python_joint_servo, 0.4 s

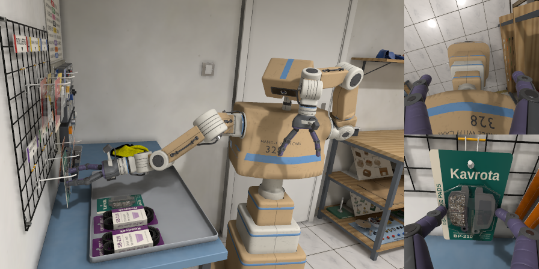R joints 110 17 126 97 -25 -33 -19, 319 -838 157, 22 -97 -14, -98 -22 0, 78, tips 0 -48 146, 0 47 147. L joints 160 -16 -111 81 -50 68 -69, 281 -43 238, 0 0 -100, 0 -100 0, 126, tips 0 75 146, 0 -74 147. Torso joints 384. Base. Camera 1189 -555 566, -95 15 -28, 13 99 7
right.servo_j([1.924, 0.303, 2.199, 1.694, -0.442, -0.577, -0.327])
right.gripper.move(0.078)
right.move_thumb(0.000, -0.048, 0.146)
right.move_index(0.000, 0.047, 0.147)
left.servo_j([2.791, -0.285, -1.932, 1.411, -0.872, 1.188, -1.198])
left.gripper.move(0.126)
left.move_thumb(0.000, 0.075, 0.146)
left.move_index(0.000, -0.074, 0.147)
torso.move(0.384)
base.move(0.000, 0.000, 0.000)

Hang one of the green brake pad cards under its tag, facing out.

right.servo_j([1.885, 0.336, 2.202, 1.624, -0.461, -0.563, -0.311])
right.gripper.move(0.063)
right.move_thumb(0.000, -0.034, 0.146)
right.move_index(0.000, 0.026, 0.145)
left.servo_j([2.791, -0.284, -1.932, 1.412, -0.873, 1.189, -1.198])
